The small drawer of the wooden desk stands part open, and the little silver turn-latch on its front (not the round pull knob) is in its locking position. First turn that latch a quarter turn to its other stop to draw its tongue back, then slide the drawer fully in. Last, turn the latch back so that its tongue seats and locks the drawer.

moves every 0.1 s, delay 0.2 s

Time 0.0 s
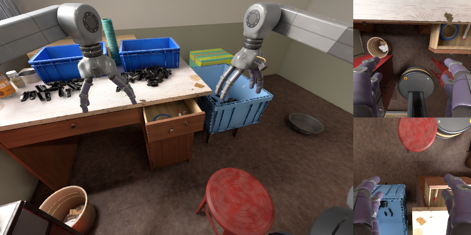C541 R565581390500600500405500470151t522413676i522587676m478587676r478413676e622531303 L434580368500600500595500530151t522588676i522412676m478412676r478588676e383530276

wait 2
Re501506501
Re501511503
Re500511504
hold
Re500509503
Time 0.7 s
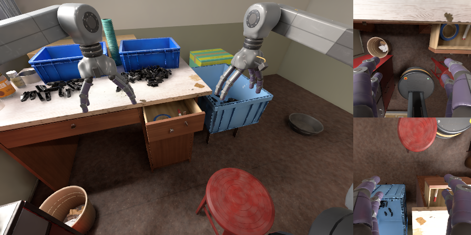C541 R565581390500600500405500470151t522413676i522587676m478587676r478413676e622535304 L434581368500600500595500530151t522588676i522412676m478412676r478588676e383530276

hold
Re500511503
hold
Re500508502
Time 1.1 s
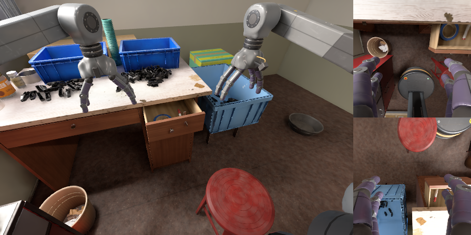C541 R565581391500600500405500470151t522413676i522587676m478587676r478413676e622539305 L434581368500600500595500530151t522588676i522412676m478412676r478588676e383530276

Re500510502
hold
Re499509503
Rt500502500i500499500m500499500r500501500
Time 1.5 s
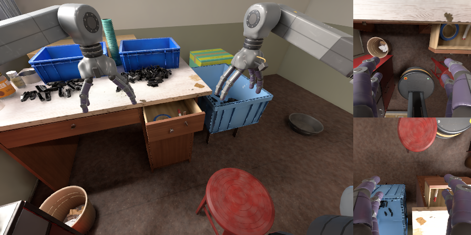C541 R565581391500600500405500470151t522413676i522587676m478587676r478413676e622542305 L434581368500600500595500530151t522588676i522412676m478412676r478588676e383530276

R499501498502500502500t500510500i500490500m500490500r500510500
R498502497505500505500t500512500i500488500m500488500r500512500
R498505495509500508500t500510500i500489500m500489500r500511500
R497507493512500511500t500506499i500490499m500490499r500510499
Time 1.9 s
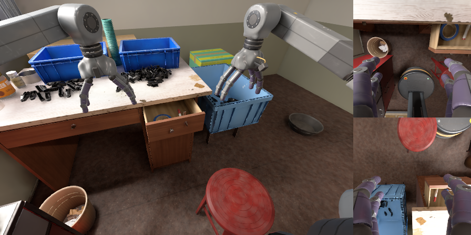C541 R564582390497600503405498470137t522422676i522578676m478578676r478422676e624545303 L434581368500600500595500530151t522588676i522412676m478412676r478588676e383530276

R496508492513499513500t500505500i500489500m500489500r500511500
R496508492513499514500t500505500i500489500m500489500r500511500
R495509491514499514500t500507500i500488500m500488500r500512500
R495509491514499514500t500508500i500489500m500489500r500511500
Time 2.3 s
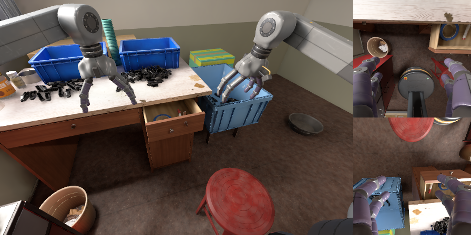C541 R562585388479595522406487468116t522430676i522565676m478565676r478435676e633549289 L434581368500600500595500530151t522588676i522412676m478412676r478588676e383530276

R494510491514499513500t500508500i500489500m500489500r500511500
R494511491515499513500t500509500i500488500m500488500r500512500
R493514490515499512500t500509500i500488500m500488500r500512500
R492514490516499512500t500509500i500488500m500488500r500512500
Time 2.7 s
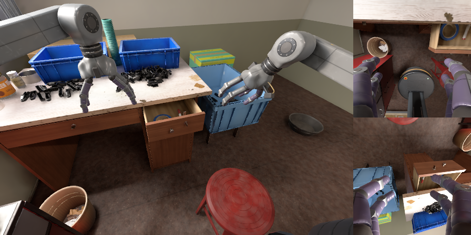C541 R559589385461583541410477462091t522440676i522551676m478551676r478449676e640553269 L434581368500600500595500530151t522588676i522412676m478412676r478588676e383530276

R491515490516499511500t500509500i500488500m500488500r500512500
R490517489516499511500t500511500i500488500m500488500r500512500
R488519488517499510500t500512500i500494500m500494500r500506500e499512464
R486521488518499508500t500512500i500495500m500495500r500506500e498515468
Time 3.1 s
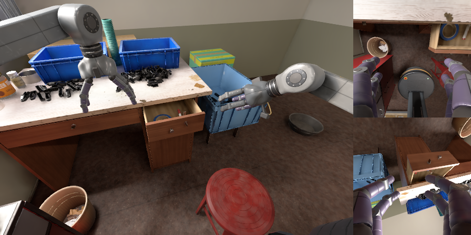C541 R555594381450567556414473456068t522451676i522538676m478538676r478462676e642555252 L434581368500600500595500530151t522588676i522412676m478412676r478588676e383530276

R484523487519500506500t500512500i500496500m500496500r500504500e496520472
R482526486519501504500t500504499i500491498m500491498r500508498e495524476
R478528486518502501500t500503500i500498500m500498500r500502500e496522486
R476530487517503499500t500508498i500490497m500490497r500510497
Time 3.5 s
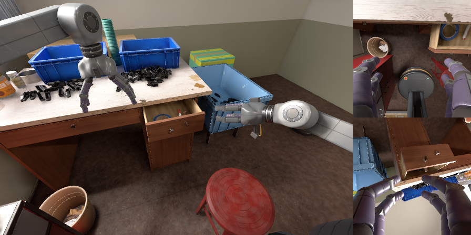C541 R549603377444544570417477449045t522466676i522531676m478531676r478469676e641563240 L434581368500600500595500530151t522588676i522412676m478412676r478588676e383530276

R476528488515503498500t500502501i500502501m500502501r500498501
R479524489511504497500t500504499i500494499m500494499r500506499
R483522491509505497500t500499501i500505502m500505502r500495502
R484521493508505497500i500504501m500504501r500496501
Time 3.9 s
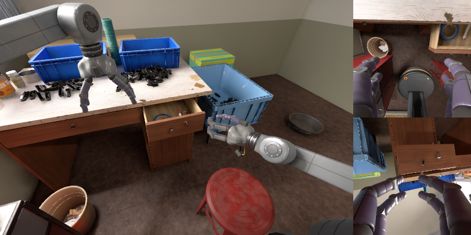C541 R539614371448527581415491448036t522471676i522525675m478525675r478475675e642560247 L434580368500600500595500530151t522588676i522412676m478412676r478588676e383530276

R484519494508505498500
R484519495507506499500
R484519496506507499500
R484519496506507499500
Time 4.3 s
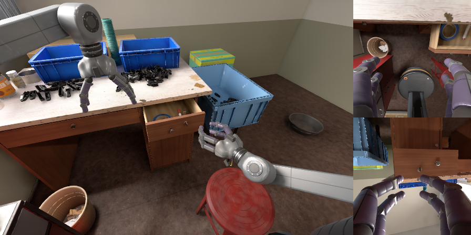C541 R532623369455518587411500454039t522470676i522529676m478529676r478471676e640559266 L434580368500600500595500530151t522588676i522412676m478412676r478588676e383530276

R484519496507507500500
R484519497507507502500e469512563
R483518497506507504500e468521551
R484516497505506505500e471525538
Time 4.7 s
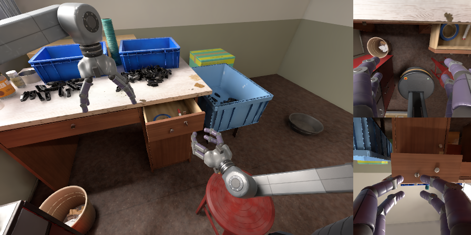C541 R525632367465508593407504464040t522470676i522529676m478529676r478471676e630561293 L434580368500600500595500530151t522588676i522412676m478412676r478588676e383530276

R488511498504504505500e478520525
R494506499502503503500e488511513
hold
hold
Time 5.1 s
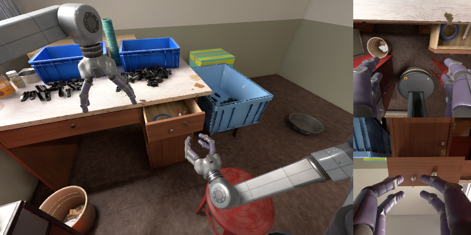C541 R520637366471500596404500471040t522470676i522529676m478529676r478471676e621569305 L434581368500600500595500530151t522588676i522412676m478412676r478588676e383530276

hold
R496500511t500504500i500495500m500495500r500505500e499502501
R492500523t500505500e498506501
R490501531500499500500t500505500i500495500m500495500r500505500e496508502
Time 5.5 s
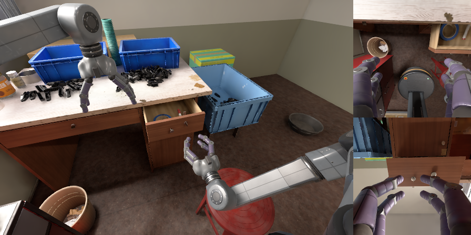C541 R519637368471500596404500471038t522471676i522528676m478528676r478472676e620570306 L434581368500600500595500530151t522588676i522412676m478412676r478588676e383530276

R489501534t500505500i500495500m500495500r500505500e495510502
R490500532t500505500i500495500m500495500r500505500e495508503
R492501526t500505500i500495500m500495500r500505500e494505505
R494500518t500505500i500495500m500495500r500505500
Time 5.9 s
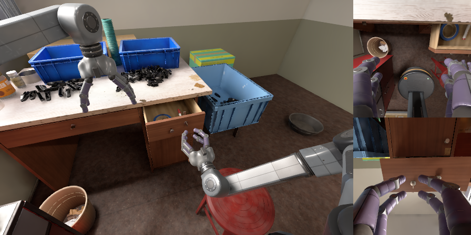C541 R515638380471499596404500471026t522478676i522523676m478523676r478477676e618574307 L434581368500600500595500530151t522588676i522412676m478412676r478588676e383530276

R496500511t500505500i500495500m500495500r500505500
R498499508t500505500i500495500m500495500r500505500
R499499505t500505500i500494500m500494500r500506500
R499500502t500505500i500494500m500494500r500506500
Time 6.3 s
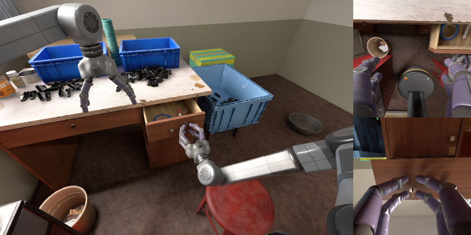C541 R513638388471500596404500471013t522484676i522517676m478517676r478483676e616574309 L434581368500600500595500530151t522588676i522412676m478412676r478588676e383530276

Rt500505500i500494500m500494500r500506500
Rt500505500i500494500m500494500r500506500
Rt500501500i500498499m500498499r500502499
R501500500500500501500t500508496i500487493m500485493r500513493
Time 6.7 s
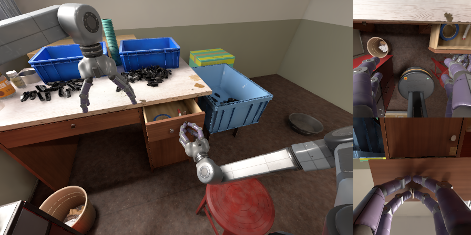C541 R512638389470500596404500470000t522491676i522510676m478511677r478490676e616574309 L434581368500600500595500530151t522588676i522412676m478412676r478588676e383530276

R499500500498500508500t500519489i500471483m500469482r500529483
R497500499495500516500t500523486i500467479m500464478r500534479
R496499498492500524500t500515491i500477487m500473485r500525486
R495498497490500532500t500508495i500486493m500482491r500516492
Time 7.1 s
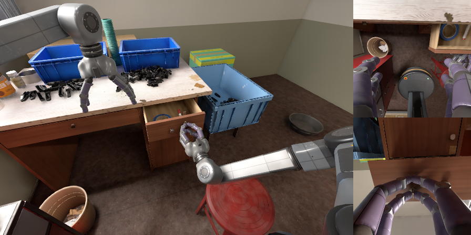C541 R512638389470500595405491470000t522493675i522506674m478509676r478493675e616575309 L434581368500600500595500530151t522588676i522412676m478412676r478588676e383530276

R494497497489500538500t500501499i500496498m500491496r500507497e498504500
R494495497488500542500t500498500i500502500m500496498r500502499e498504500
R494493498487500544500t500498500e500503499
R495493498487500544500e501503498
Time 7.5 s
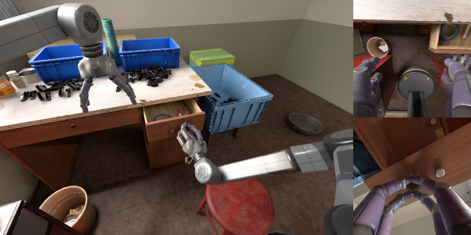C541 R509637388470500595427435478000t522491675i522507674m478510676r478492675e615577308 L434581368500600500595500530151t522588676i522412676m478412676r478588676e383530276

R497492498487500543500t500505497i500493496m500487494r500511495e502503496
R498492499488500542500t500518491i500475486m500470484r500528485e503501496
R500492500489500538500t500528483i500462474m500457470r500542471
R501493499491500532500t500522487i500469480m500463476r500536477
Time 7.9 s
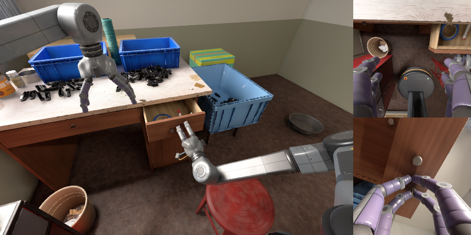C541 R507633387470500595484401495000t522492673i522506673m478509675r478492675e616578307 L434580368500600500595500530151t522588676i522412676m478412676r478588676e383530276

R501495499493501524500t500515491i500477487m500471483r500528484
R501496499495501517500t500508495i500486493m500479490r500520490
R501498499498500509500t500502499i500495498m500488495r500511495
Rt500496501i500505502m500497499r500503499
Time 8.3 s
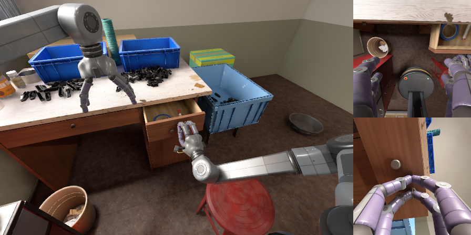C541 R507631387471500596520402507000t522492673i522506673m478508675r478492675e617579306 L434581368500600500595500530151t522588676i522412676m478412676r478588676e383530276

Rt500496501r500503499
Rm500496498
Rt500511495i500485492m500479490r500520490
R500500501t500524487i500468480m500464477r500536478
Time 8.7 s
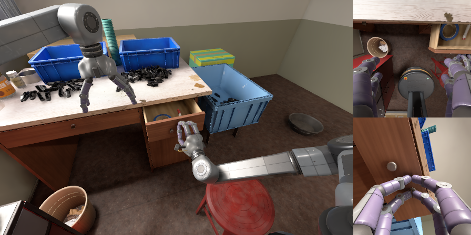C541 R507631387470500596525403507002t522488674i522509674m478510676r478491676e617579305 L434581368500600500595500530151t522588676i522412676m478412676r478588676e383530276

R499500507t500528483i500462473m500456469r500544469
R496500514t500521487i500470480m500462475r500538475
R493500525t500514492i500478487m500470483r500530483e491501510
R491500534t500508496i500486493m500478489r500522489e487501514
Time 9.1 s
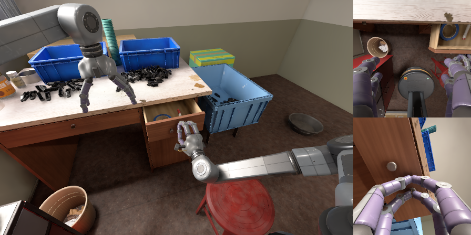C541 R507631389471500596524403507000t522493672i522505672m478508675r478492674e616579307 L434581368500600500595500530151t522588676i522412676m478412676r478588676e383530276

R489499541t500502499i500495498m500486494r500513494e484502515
R488499544t500495501i500505502m500495498r500504498e482504515
R488500542t500494501i500507502m500497499r500503499e481504515
R490500539t500496501i500506502e483503513
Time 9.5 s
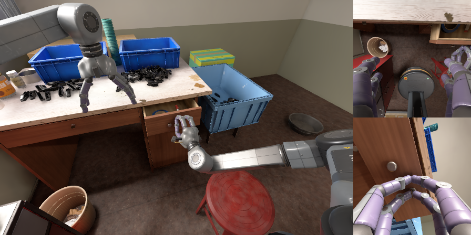C541 R502631403471500596524403507000t522491673i522506672m478509675r478491675e609581313 L434581368500600500595500530151t522588676i522412676m478412676r478588676e383530276

R492499532t500509496i500488494m500481491r500518492e486502510
R494499523t500523489i500469482m500465480r500534480e490500508
R496500515t500529484i500461473m500456470r500544470
R497500510t500521489i500470481m500462476r500538476
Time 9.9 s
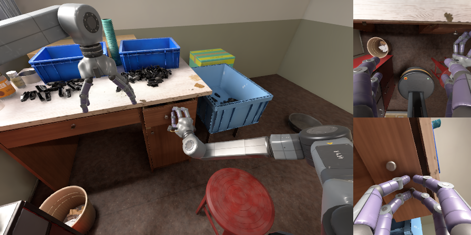C541 R498631419471500596524403507000t522492672i522505671m478508675r478492675e603582317 L434581368500600500595500530151t522588676i522412676m478412676r478588676e383530276

R498500508t500514493i500478488m500470483r500530483
R499500507t500508496i500486493m500478489r500522489
R499500506t500501499i500495498m500486494r500514494
R499500506t500495501i500504502m500495498r500505498
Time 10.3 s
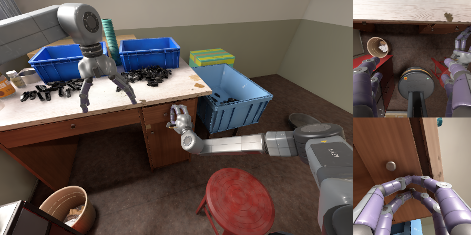C541 R496631422471500596524403507000t522492672i522506672m478508675r478492675e601582319 L434580368500600500595500530151t522588676i522412676m478412676r478588676e383530276

R499500505t500494502i500507503m500497499r500503499
R499500504
R500500503t500509496i500488494m500481491r500518491
Rt500523488i500468481m500465479r500534480
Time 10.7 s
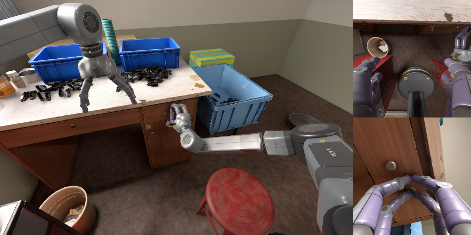C541 R496631424471500596524403507006t522486674i522511674m478510675r478491675e600582319 L434580368500600500595500530151t522588676i522412676m478412676r478588676e383530276

Rt500529483i500460473m500456470r500544470
R500500502t500521488i500470481m500462476r500538476
Rt500514492i500479487m500470483r500530483
Rt500508496i500487493m500478489r500522489
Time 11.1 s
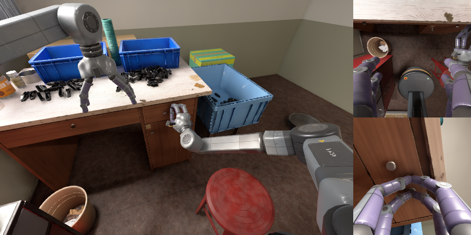C541 R496631424471500596524403507000t522492672i522505672m478508675r478492674e600582319 L434580368500600500595500530151t522588676i522412676m478412676r478588676e383530276

R500501502501500495500t500502499i500496498m500486494r500514494
R500502501504500487500t500495502i500505503m500495499r500505499
R500504501507500477500t500494502i500507503m500497499r500503499
R500506501509500469500e496494505 L500500500
R501507502511500463500t500508497i500489495m500483493r500516493e495493506
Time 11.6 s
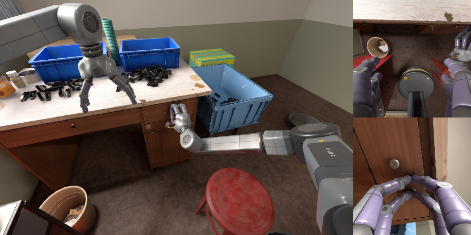C541 R496632424471500596505400501002t522488673i522509674m478509675r478491675e600582320 L434580368500600500595500530151t522588676i522412676m478412676r478588676e383530276

R502508502512499458500t500522489i500470483m500467481r500533481e495493506
R503508502512500456500t500530483i500460472m500456469r500544469e496492506
R505507502513500456500t500522488i500469480m500461475r500538475e496492506
R506507503513500456500t500515492i500477487m500469482r500530482e496493505
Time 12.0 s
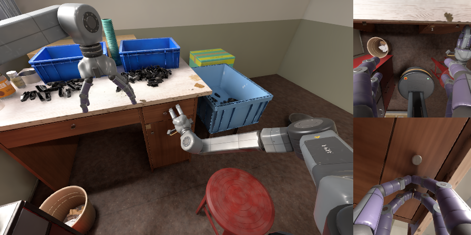C541 R497635424471500596441421482000t522493672i522505672m478508675r478493675e597579322 L434580368500600500595500530151t522588676i522412676m478412676r478588676e383530276

R507506503512500456500t500508495i500486492m500477488r500522488e498491504
R507505503512500457500t500502499i500495498m500485494r500514494e498490504
R508504503511500459500t500496501i500504502m500494498r500505498e500491503
R507503503509501465500t500494502i500507503m500497499r500502499e499492503
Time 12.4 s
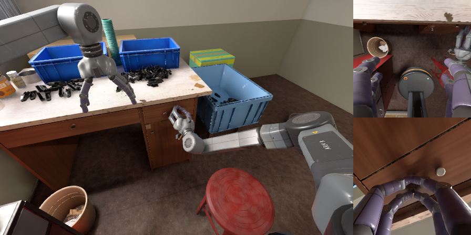C541 R500637425470499595407479471000t522491672i522506672m478509675r478492675e596575324 L434581368500600500595500530151t522588676i522412676m478412676r478588676e383530276

R506502503508501471500m500496499e500493502
R505502503506500477500t500508497i500490495m500483493r500516493e500493502
R504502503504500483500t500522489i500470482m500467481r500532481e501499500
R503502502502501491500t500530483i500460473m500455470r500543470e502502498
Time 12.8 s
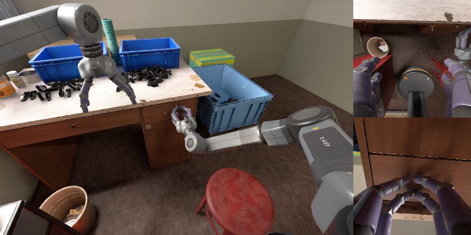C541 R502637426470499595406518471002t522488673i522509674m478510675r478492675e596572325 L434580368500600500595500530151t522588676i522412676m478412676r478588676e383530276

Rt500522488i500469480m500460475r500538475
Rt500515492i500477487m500468482r500530482
Rt500508495i500486493m500476488r500522488
Rt500502499i500494498m500485494r500514494
R502502501500500499500t500497500i500502501m500492497r500507497
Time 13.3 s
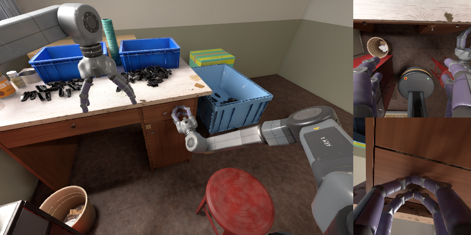C541 R502637426470499596408525472000t522492672i522506672m478509675r478493675e597573325 L434581368500600500595500530151t522588676i522412676m478412676r478588676e383530276

Rt500493501i500507502m500496498r500503498
R502502500t500483502i500519504m500508500r500490500
R502502498t500476503i500527504m500519501r500479501
R502502495t500480502i500523502m500520501r500478501
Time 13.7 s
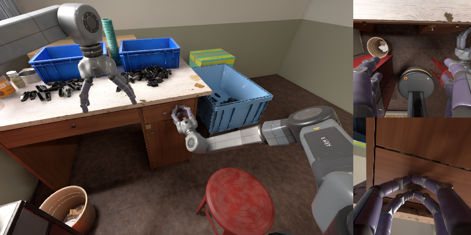C541 R502637426470499595408526471011t522483673i522513674m478512675r478490675e597572325 L434581368500600500595500530151t522588676i522412676m478412676r478588676e383530276

R503500488t500490501m500515501
R505500481t500498500i500504500m500507500r500493500
R508500473t500501500
R510500466t500502500i500499500
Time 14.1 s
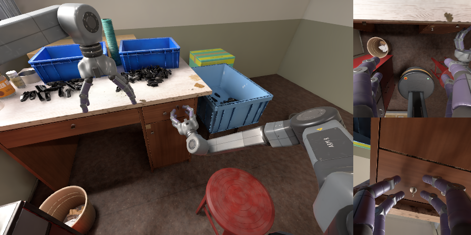C541 R504638421470500596408526471052t522464675i522535676m478531676r478469676e600572323 L434581368500600500595500530151t522588676i522412676m478412676r478588676e383530276

R511500462i500498500
R511500462
R510500467t500501501
R508500474
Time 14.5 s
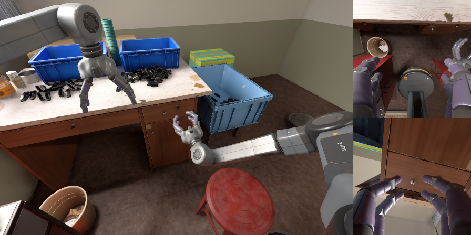C541 R510638403470500596408526471049t522466675i522534676m478532676r478468676e609572317 L434581368500600500595500530151t522588676i522412676m478412676r478588676e383530276

R504499484t500501500i500499500
R501500494t500501500
hold
Rt500501500
